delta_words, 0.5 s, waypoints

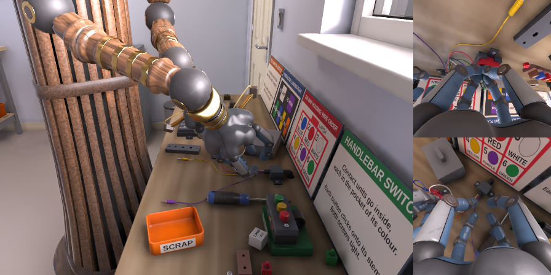R 113 370 653, 52 76 38, -2 46 -89, 36, tips 0 -28 179, 28 0 179, 0 28 179, -28 0 179. L 43 393 790, 43 89 17, -84 32 43, 2, tips 0 10 178, 9 0 177, -1 -12 178, -14 0 179. Base. Camera 1275, -1 43 90, 100 1 0

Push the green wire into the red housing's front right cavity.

R left 18 near 8 cw 5 open 1t500499500i500500500m500500500r500500500 L left 4 tipaway 0 open 15t500509501i509500501m501494500r495500499 B500499500
